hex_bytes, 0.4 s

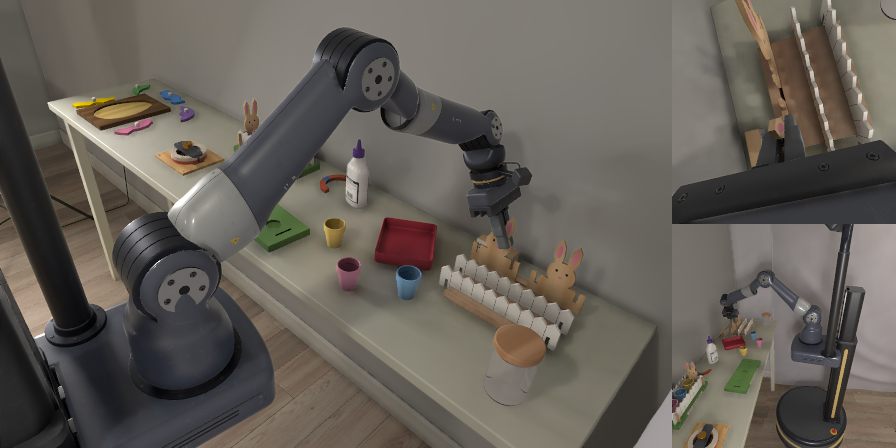R 345 565 777, 32 89 -32, -71 0 -71, 5. Base. Camera 1501, 1 56 83, 100 -2 0

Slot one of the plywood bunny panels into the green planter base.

8467FD768800800800FFF800800800
